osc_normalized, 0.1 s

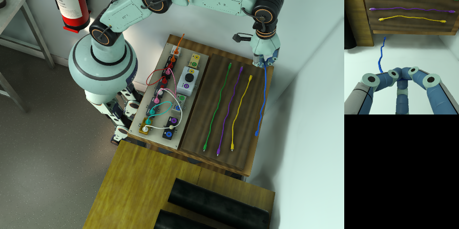R 616 -73 1319, 28 1 -96, 46 87 14, 0, tips 0 -5 147, 5 3 147, -6 5 148. Base. Camera 441 -784 2196, -7 43 -90, 95 31 8

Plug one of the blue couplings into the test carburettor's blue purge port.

[0.054, -0.022, -0.063, 0.001, -0.022, 0.008, 0.58, 0.000, 0.000, 0.000, 0.000, 0.000, 0.000, 0.000, 0.000, 0.000, 0.000, 0.000, 0.000]
